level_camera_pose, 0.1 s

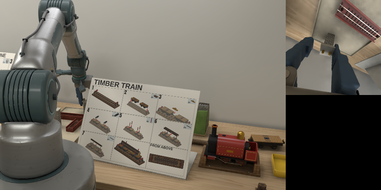R -285 559 1466, 0 95 32, -100 1 -2, 56. Base. Camera 1439, 0 33 94, 100 -1 0
R429640616500595532400501498056 B500500500

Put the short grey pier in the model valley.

hold
